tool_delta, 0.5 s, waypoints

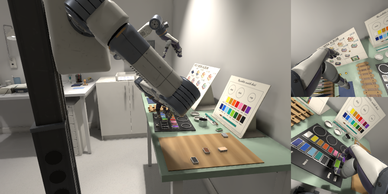R 90 351 812, -1 100 -1, 100 1 2, 14, tips 15 27 124, 16 67 125, 6 45 62, -10 42 56, -22 42 51. L 169 50 1106, 0 100 0, -94 0 -34, 96, tips 15 12 123, 21 -106 124, 4 -106 125, -13 -107 122, -28 -104 102. Base. Camera 398, -1 28 96, 100 3 0

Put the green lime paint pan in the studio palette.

R544500513499501501486t500507499i501492498m500500500r500500500l500500500 L500500500500500500500 B500500500
